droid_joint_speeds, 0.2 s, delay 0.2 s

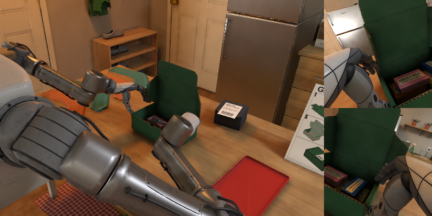R joints 32 49 -56 118 2 -51 86, 635 -126 77, 31 37 -87, 94 4 35, 60, tips 12 13 134, 25 88 135, 6 89 136, -11 89 131. L joints 53 58 -81 114 -1 -44 109, 657 117 85, 28 -38 -88, -94 7 -33, 75, tips 11 -5 134, 24 -97 135, 6 -96 135, -12 -98 132. Torso joints 740. Base. Camera -106 -634 700, 67 55 -50, 65 -76 3

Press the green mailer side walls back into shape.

[0.00, 0.00, 0.00, -0.01, 0.00, 0.01, 0.00, 0.44, 0.000, 0.000, 0.000, 0.000, 0.000, 0.000, 0.000, 0.000, 0.000, 0.000, 0.000, 0.000, -0.03, -0.04, 0.01, -0.04, -0.03, 0.01, 0.00, 0.28, 0.000, 0.000, 0.000, 0.005, 0.000, -0.001, 0.000, 0.000, 0.000, 0.000, 0.000, 0.000, 0.000, 0.000, 0.000, 0.00]
